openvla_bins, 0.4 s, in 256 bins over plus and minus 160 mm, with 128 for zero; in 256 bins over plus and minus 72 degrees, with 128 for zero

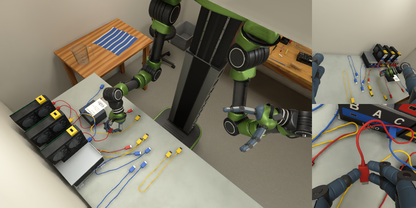R -256 147 1068, -45 71 54, -86 -51 -5, 10, tips 0 -13 143, 12 14 146, -12 14 146. L 287 89 675, -93 37 3, -36 -92 17, 126, tips 0 75 145, 12 -74 147, -12 -74 147. Base. Camera 1934, 7 -55 -83

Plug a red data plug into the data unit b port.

84 91 123 136 65 122 0 128 128 128 128 128 128 128 128 128 128 128 128 128 128 128 255 128 128 128 128 128 128 128 128 128 128 128 128
